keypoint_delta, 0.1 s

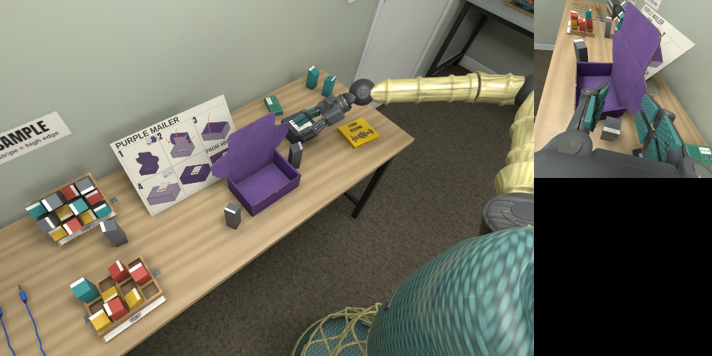R 156 824 776, -80 57 -18, -22 -1 97, 54. Base. Camera 1053, 3 83 56, 100 -4 0

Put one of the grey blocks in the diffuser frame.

R501525500 B500500500
